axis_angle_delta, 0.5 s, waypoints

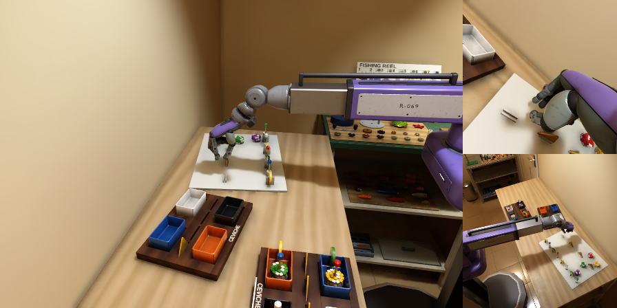R 775 11 88, 0 1 -100, 99 16 0, 12, tips 15 34 122, 24 61 123, 6 61 123, -9 31 78, -19 32 70. Base. Camera 522 957 599, 20 -87 -46, -97 -23 1

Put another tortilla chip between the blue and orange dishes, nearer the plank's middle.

position: 0.0 -8.7 -1.3; rotation: -0.02 0.10 1.00 0.9; gripper: 1.2; thumb: 0.0 0.0 0.0; index: 0.0 0.1 0.0; middle: 0.0 -0.1 0.0; ring: 0.0 -0.1 -0.1; little: 0.0 0.0 0.0
base: 0.0 0.0 0.0
